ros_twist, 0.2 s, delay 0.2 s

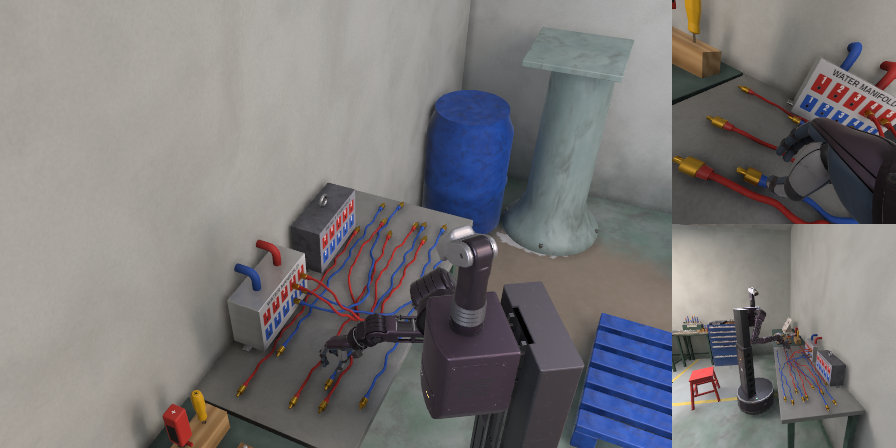R 301 -331 59, 23 18 -96, 78 -62 7, 26, tips 13 20 104, 19 59 105, 5 59 105, -8 34 55, -18 33 50. Base. Camera 368 852 1508, -6 -78 -62, -99 10 -3

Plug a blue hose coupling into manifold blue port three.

twist: {linear: {x: 0.002, y: -0.001, z: -0.005}, angular: {x: 0.01, y: -0.01, z: 0.03}}
gripper: {position: 0.026}
thumb: {thumb_x: 0.000, thumb_y: 0.000, thumb_z: 0.000}
index: {index_x: 0.000, index_y: 0.000, index_z: 0.000}
middle: {middle_x: 0.000, middle_y: 0.000, middle_z: 0.000}
ring: {ring_x: 0.000, ring_y: 0.000, ring_z: 0.000}
little: {little_x: 0.000, little_y: 0.000, little_z: 0.000}
cmd_vel: {linear: {x: 0.000, y: 0.000}, angular: {z: 0.00}}
